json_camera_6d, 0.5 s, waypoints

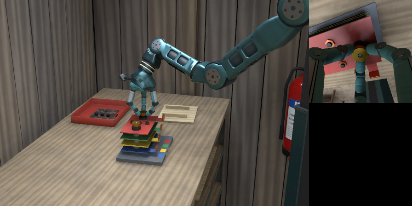R -41 33 1589, 0 94 34, 88 -16 45, 23, tips 0 -21 151, 17 10 151, -17 10 151. Base. Camera 1555, 0 -94 -34
{"arm": {"position": [-0.041, 0.033, 1.589], "rotation": [-0.476, -0.295, 0.828, 0.879, -0.164, 0.447], "gripper": 0.023, "thumb": [0.000, -0.021, 0.151], "index": [0.017, 0.010, 0.151], "middle": [-0.017, 0.010, 0.151]}, "base": [0.000, 0.000, 0.000]}

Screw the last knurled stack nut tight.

{"arm": {"position": [-0.042, 0.032, 1.588], "rotation": [0.367, -0.318, 0.874, 0.930, 0.123, -0.345], "gripper": 0.010, "thumb": [0.000, -0.020, 0.150], "index": [0.016, 0.009, 0.150], "middle": [-0.016, 0.009, 0.150]}, "base": [0.000, 0.000, 0.000]}
